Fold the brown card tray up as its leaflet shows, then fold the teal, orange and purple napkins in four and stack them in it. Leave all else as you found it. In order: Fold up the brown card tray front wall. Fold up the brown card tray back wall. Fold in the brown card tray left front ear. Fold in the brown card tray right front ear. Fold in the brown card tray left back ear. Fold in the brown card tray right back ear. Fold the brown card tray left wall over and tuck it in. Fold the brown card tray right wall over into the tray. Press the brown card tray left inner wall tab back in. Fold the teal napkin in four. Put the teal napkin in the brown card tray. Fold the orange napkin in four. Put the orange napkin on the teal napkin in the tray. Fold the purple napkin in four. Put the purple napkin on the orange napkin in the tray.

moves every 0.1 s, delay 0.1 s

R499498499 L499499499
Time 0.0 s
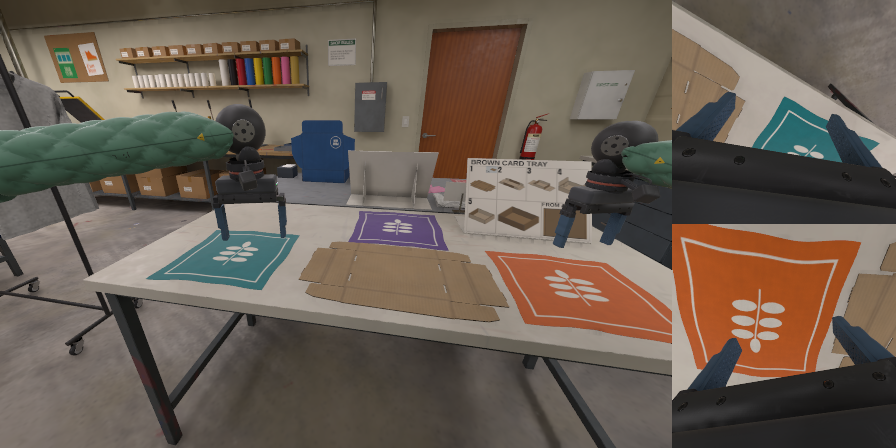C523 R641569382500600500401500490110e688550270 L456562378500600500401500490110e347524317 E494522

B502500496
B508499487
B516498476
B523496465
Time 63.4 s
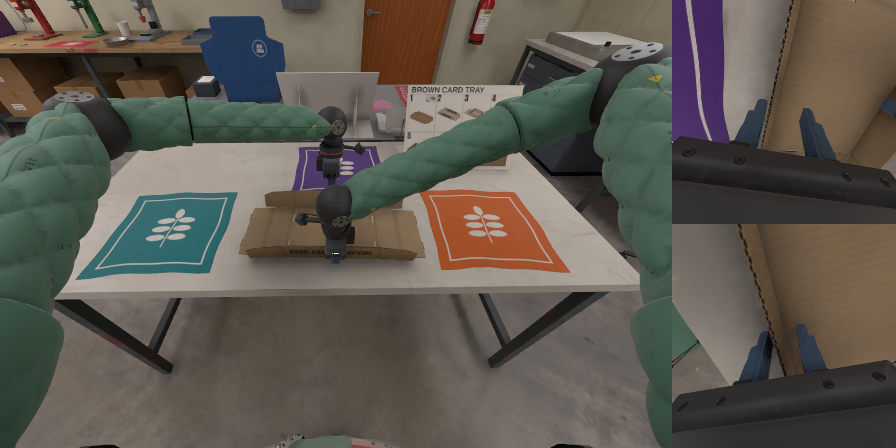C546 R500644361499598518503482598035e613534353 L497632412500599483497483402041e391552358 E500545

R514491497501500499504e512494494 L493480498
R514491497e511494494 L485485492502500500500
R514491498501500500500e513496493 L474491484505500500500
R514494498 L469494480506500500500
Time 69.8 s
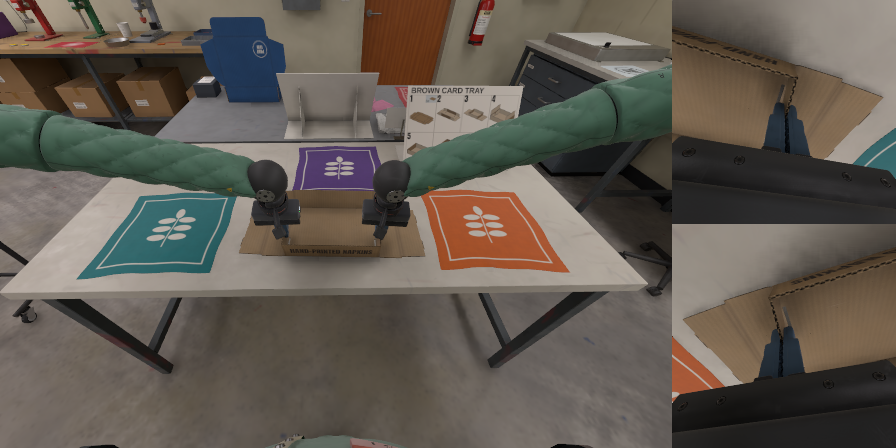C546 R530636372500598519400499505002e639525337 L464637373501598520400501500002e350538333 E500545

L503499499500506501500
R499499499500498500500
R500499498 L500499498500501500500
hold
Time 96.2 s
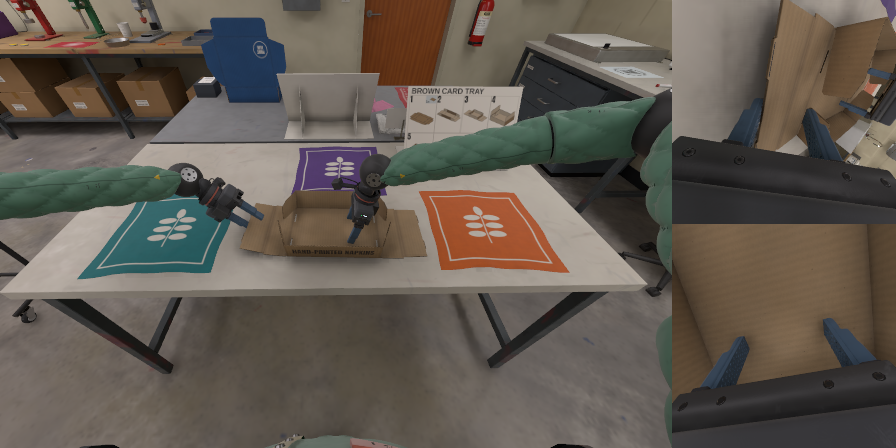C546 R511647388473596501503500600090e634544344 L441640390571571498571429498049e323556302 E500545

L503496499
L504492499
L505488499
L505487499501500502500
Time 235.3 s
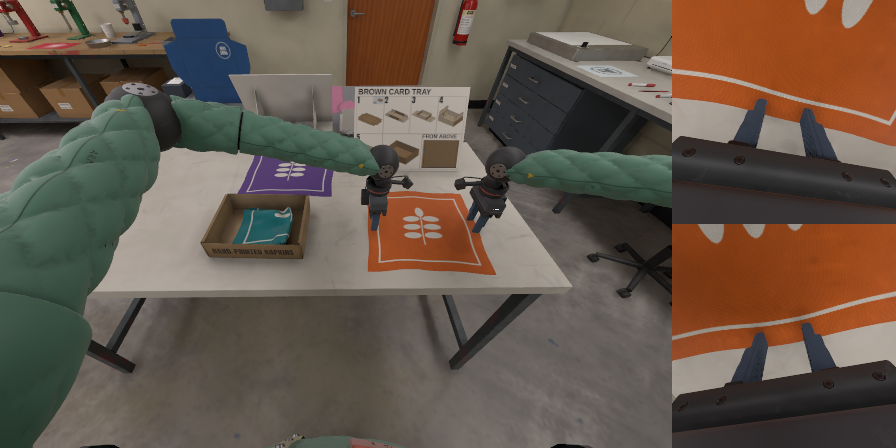C546 R606647390500600500504500600042e678551293 L529647393500600500496500400042e412550365 E500545

L499503499
hold
hold
R499500499500500499492 L499499499500500500492
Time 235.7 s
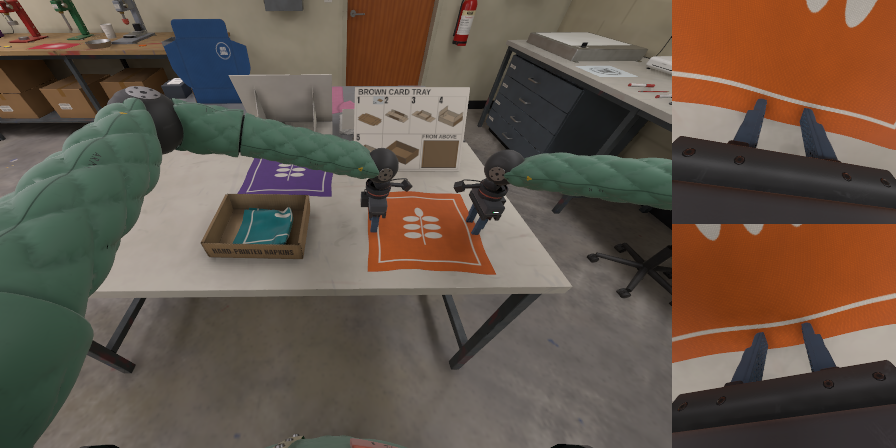C546 R606649390500600500504500600042e678551294 L529649394500600500496500400042e412552365 E500545

hold
R499500499500500500500
hold
hold
hold
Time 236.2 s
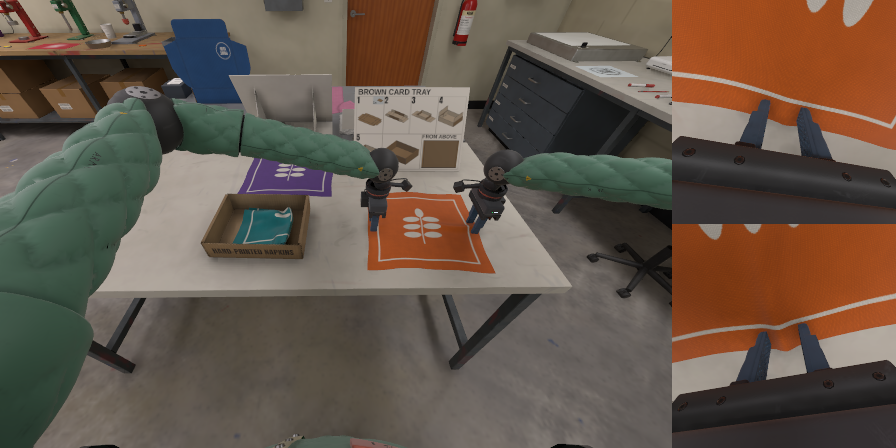C546 R606649390500600500504500600034e678551294 L529649394500600500496500400034e412552365 E500545

R499500499500500500493 L500499499500500500493
hold
hold
hold
R499500499500500500493 L499499499500500500493
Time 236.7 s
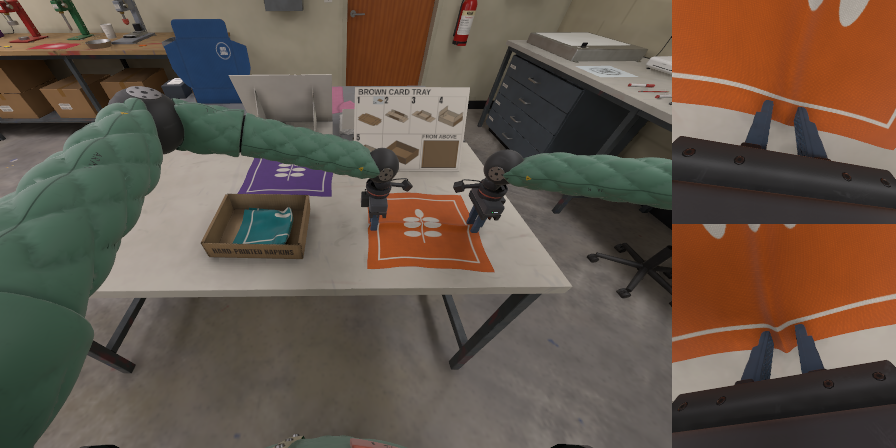C546 R606649390500600500504500600028e678551294 L529649394500600500496500400027e412552366 E500545

hold
L499500499
hold
R499500499500500500493 L499500499501500500493
hold
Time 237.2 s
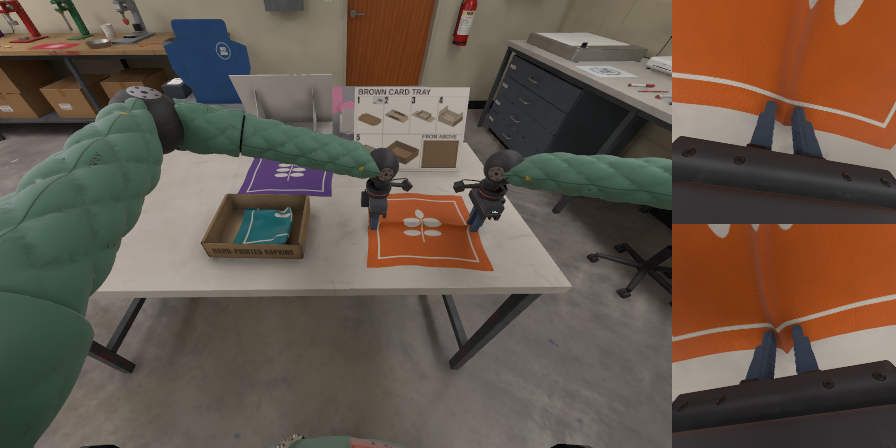C546 R606649391500600500504500600021e678551294 L529649394500600500496500400020e413552366 E500545

hold
hold
R499500499500500500494 L499499499500500500495
hold
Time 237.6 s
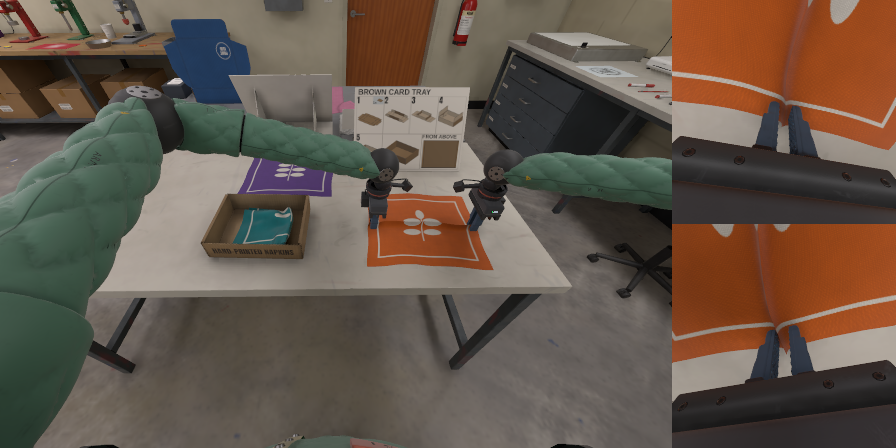C546 R606649391500600500504500600006e678551294 L529649394500600500496500400007e413552366 E500545

hold
hold
R499500499500500500495 L499499499500500499495
hold
L499499499500500500500
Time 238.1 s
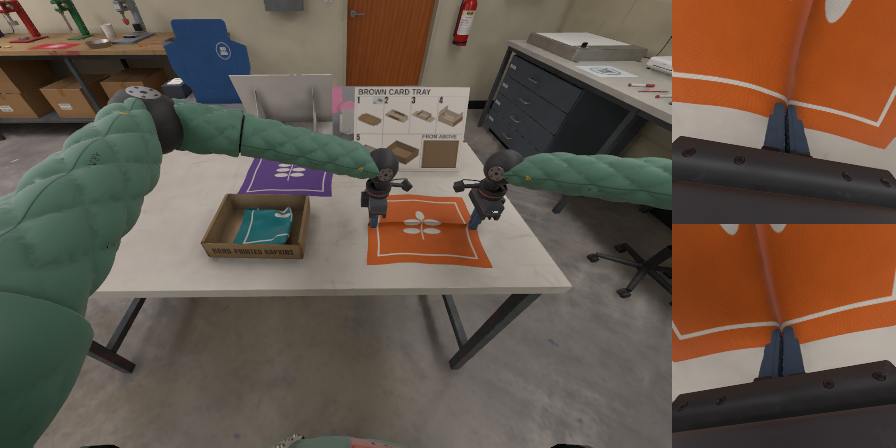C546 R606649391500600500504500600002e678551294 L529649394500600500496500400002e412552365 E500545

hold
hold
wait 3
R499492497 L499492498
R499484495 L499484495
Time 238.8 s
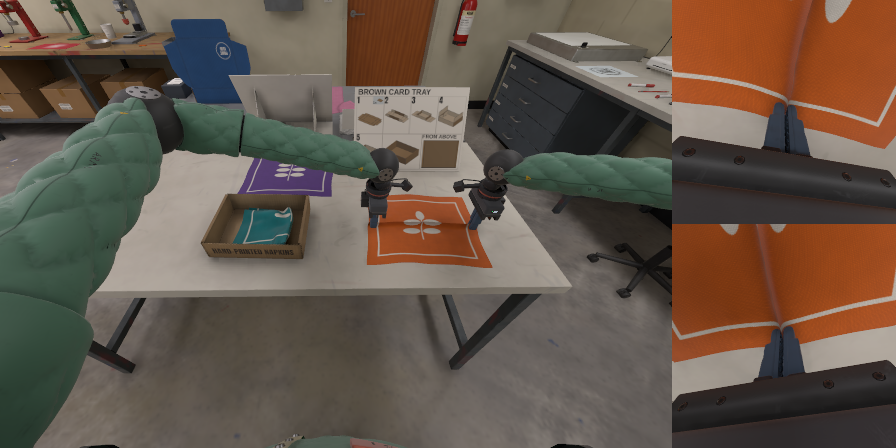C546 R606649391500600500504500600002e678551294 L529649394500600500496500400002e412552365 E500545

R499476491 L499476491
R499471487 L498471487e499485499
R498466483e504491491 L498467483
R498465479e506490487 L498465479
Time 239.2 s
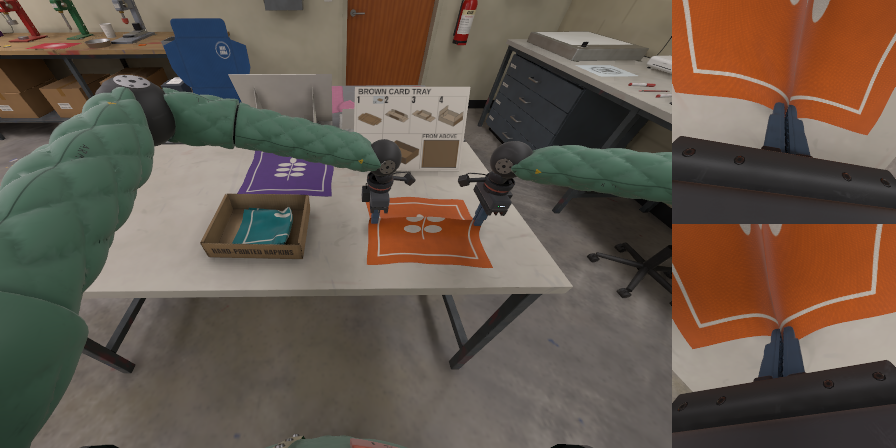C546 R606639387500600500504500600002e680549289 L529639390500600500496500400002e410545364 E500545

R498464477e506492486 L498465477
R498465474 L498465474
R497465472 L498466472
R498466470 L497466470
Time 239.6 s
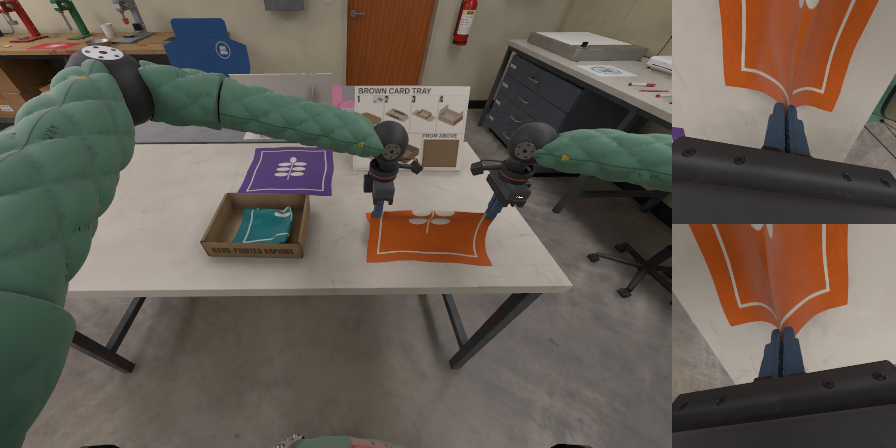C546 R605622376500600500504500600002e685545278 L528622379500600501496501400002e406533363 E500545

R498467470 L497468470
R498470471 L498470471
R498474474 L498474473
R498479478 L498479478
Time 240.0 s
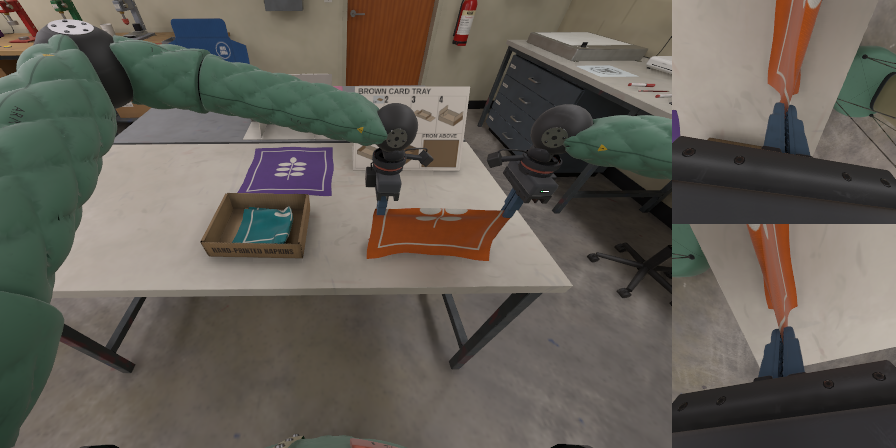C546 R605611365500600500504500600002e688545270 L528611368500600501496501400002e404528361 E500545

R498487487 L498488487
hold
hold
hold
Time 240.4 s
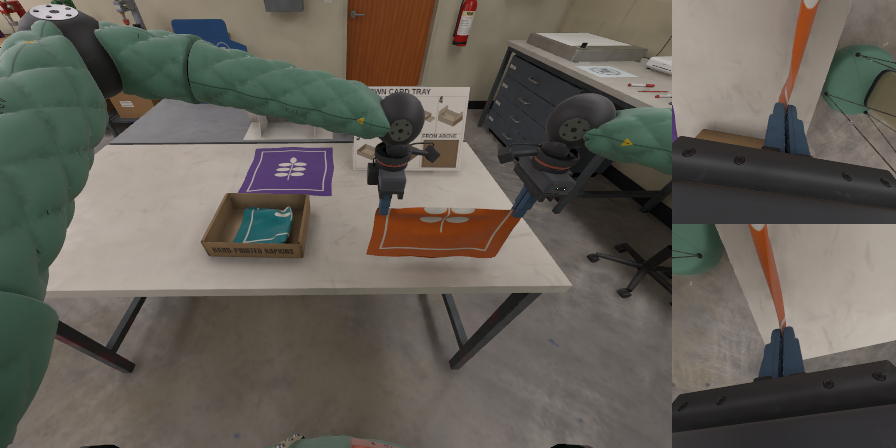C545 R604605360500600500504500600002e689545266 L527605363500600500496500400002e403525361 E500545

hold
hold
R500498497 L500498498
R501498497 L501498498
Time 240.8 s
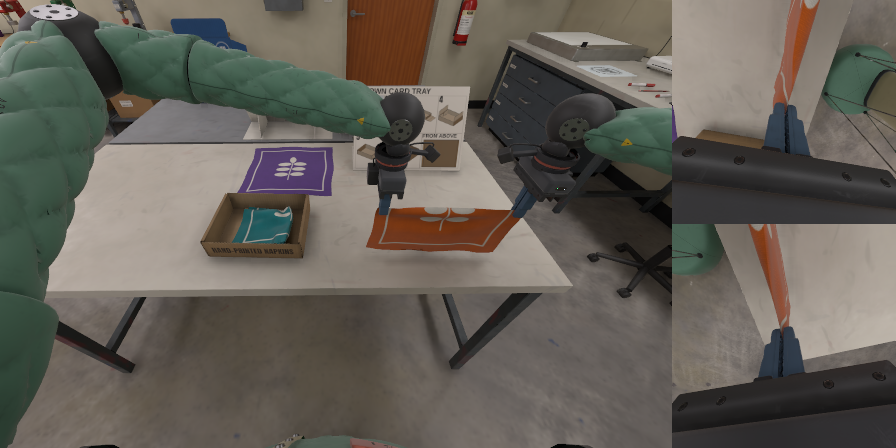C546 R604605359500600500504500600002e689545265 L527605362500600500496500400002e403524361 E500545

hold
R500498499
hold
hold
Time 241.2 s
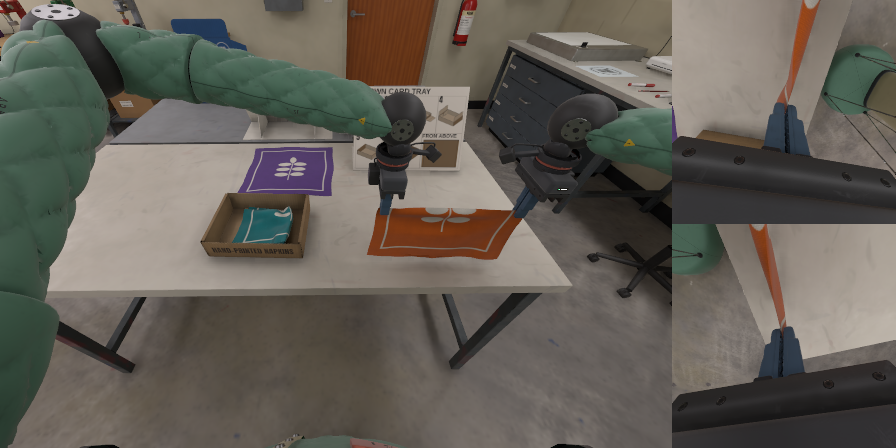C546 R605605359500600500504500600002e689545265 L528605362500600500496500400002e404524361 E500545

hold
hold
hold
hold
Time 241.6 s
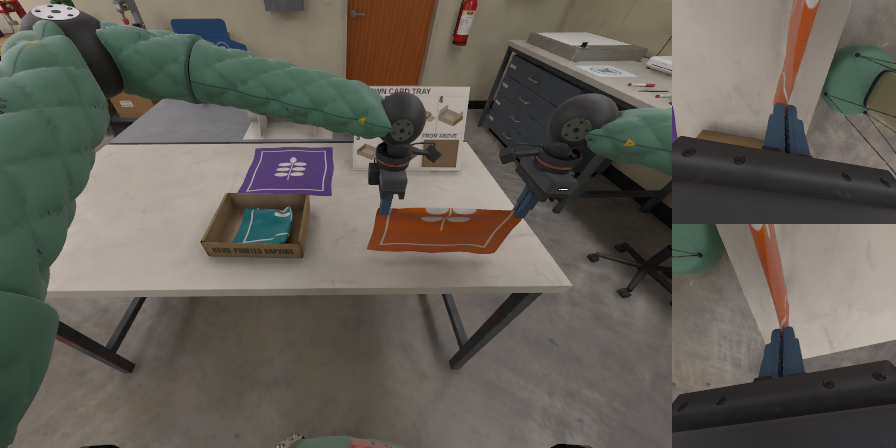C546 R605605359500600500504500600002e689545265 L528605362500600500496500400002e404524361 E500545

hold
hold
hold
hold
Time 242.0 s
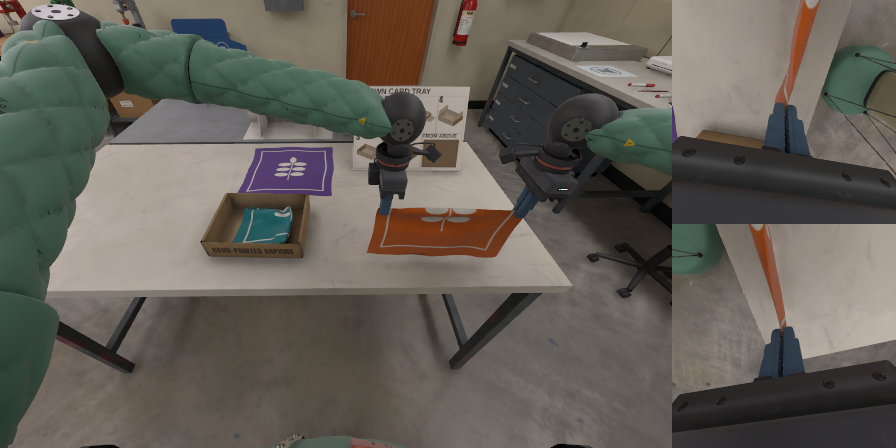C546 R605605359500600500504500600002e689545265 L528605362500600500496500400002e404524361 E500545

hold
hold
hold
R499502504498500500500e495495514 L499502503497500500500
